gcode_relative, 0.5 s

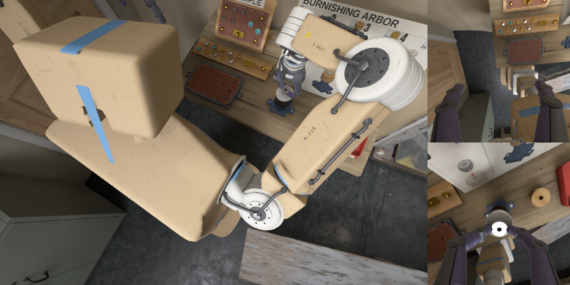R 395 -174 139, 0 0 -100, -38 -92 0, 24, tips 0 -19 145, 0 21 146. L 309 269 359, 0 0 -100, 0 -100 0, 126, tips 0 75 146, 0 -74 147. Base. Camera -3 -258 848, 16 26 -95, 53 -84 -14

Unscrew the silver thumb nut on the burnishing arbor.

T1 G91 G1 X0.4 Y0.5 Z0.2 A0.1 B0.0 C55.1 S9.0
